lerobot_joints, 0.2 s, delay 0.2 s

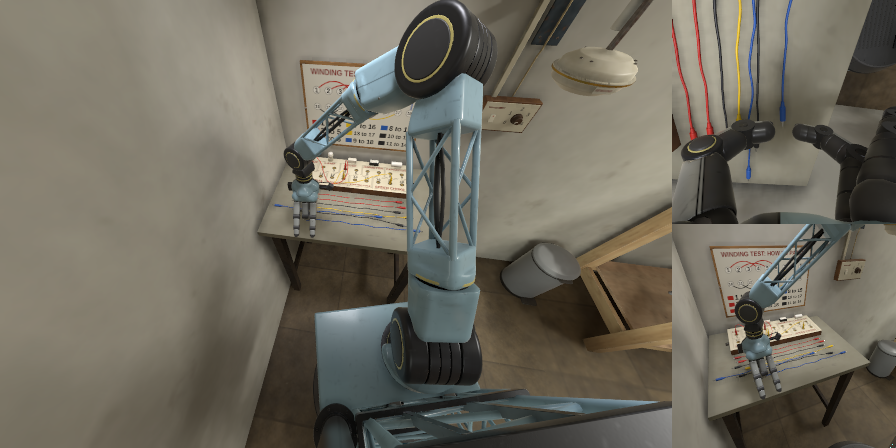R joints 8 39 40 111 -33 44 -119, 612 237 62, -4 0 -100, -98 18 4, 20, tips 0 -23 158, 30 125 157, 0 21 160, -30 125 157. Torso joints 445. Base. Camera 13 195 787, 58 -7 -81, -12 -99 0
{"j1.pos": 7.9, "j2.pos": 38.8, "j3.pos": 39.8, "j4.pos": 111.4, "j5.pos": -33.4, "j6.pos": 44.2, "j7.pos": -118.7, "grip.pos": 13, "thumb_x.pos": 0.0, "thumb_y.pos": -23.2, "thumb_z.pos": 158.0, "index_x.pos": 30.3, "index_y.pos": 124.6, "index_z.pos": 157.1, "middle_x.pos": 0.0, "middle_y.pos": 20.6, "middle_z.pos": 160.0, "ring_x.pos": -30.3, "ring_y.pos": 124.6, "ring_z.pos": 156.9, "t1.pos": 444.8, "forward.pos": 0.0, "left.pos": 0.0, "turn_left.pos": 0.0}

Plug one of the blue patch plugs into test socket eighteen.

{"j1.pos": 7.3, "j2.pos": 41.1, "j3.pos": 39.1, "j4.pos": 111.0, "j5.pos": -34.5, "j6.pos": 43.6, "j7.pos": -119.5, "grip.pos": 9, "thumb_x.pos": 0.0, "thumb_y.pos": -19.9, "thumb_z.pos": 156.0, "index_x.pos": 30.3, "index_y.pos": 122.6, "index_z.pos": 159.1, "middle_x.pos": 0.0, "middle_y.pos": 14.3, "middle_z.pos": 156.9, "ring_x.pos": -30.3, "ring_y.pos": 120.6, "ring_z.pos": 161.0, "t1.pos": 444.8, "forward.pos": 0.1, "left.pos": 0.0, "turn_left.pos": 0.0}
